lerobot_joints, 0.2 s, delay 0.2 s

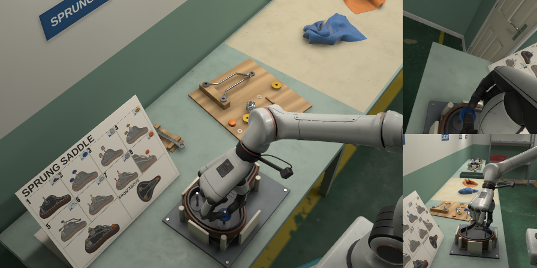R joints -15 -8 124 25 62 -92, 425 240 119, -8 3 -100, 34 94 0, 5, tips 25 47 155, 26 84 157, 9 64 89, -14 60 80, -31 60 72. Torso joints 371. Base. Camera 9 748 1256, 44 -45 -77, -72 -70 -1
{"j1.pos": -15.4, "j2.pos": -8.5, "j3.pos": 123.7, "j4.pos": 24.9, "j5.pos": 62.1, "j6.pos": -92.4, "grip.pos": 4, "thumb_x.pos": 24.8, "thumb_y.pos": 47.4, "thumb_z.pos": 154.6, "index_x.pos": 25.6, "index_y.pos": 83.9, "index_z.pos": 157.0, "middle_x.pos": 8.8, "middle_y.pos": 64.4, "middle_z.pos": 89.3, "ring_x.pos": -14.1, "ring_y.pos": 60.1, "ring_z.pos": 79.7, "little_x.pos": -31.2, "little_y.pos": 59.8, "little_z.pos": 72.4, "t1.pos": 371.2, "forward.pos": 0.0, "left.pos": 0.0, "turn_left.pos": 0.0}

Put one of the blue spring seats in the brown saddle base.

{"j1.pos": -15.3, "j2.pos": -6.1, "j3.pos": 126.9, "j4.pos": 29.5, "j5.pos": 57.3, "j6.pos": -95.8, "grip.pos": 0, "thumb_x.pos": 25.3, "thumb_y.pos": 51.3, "thumb_z.pos": 153.0, "index_x.pos": 25.9, "index_y.pos": 79.9, "index_z.pos": 155.2, "middle_x.pos": 8.8, "middle_y.pos": 63.8, "middle_z.pos": 89.6, "ring_x.pos": -14.4, "ring_y.pos": 59.6, "ring_z.pos": 80.2, "little_x.pos": -30.5, "little_y.pos": 59.3, "little_z.pos": 72.7, "t1.pos": 371.3, "forward.pos": -0.2, "left.pos": 0.0, "turn_left.pos": 0.0}
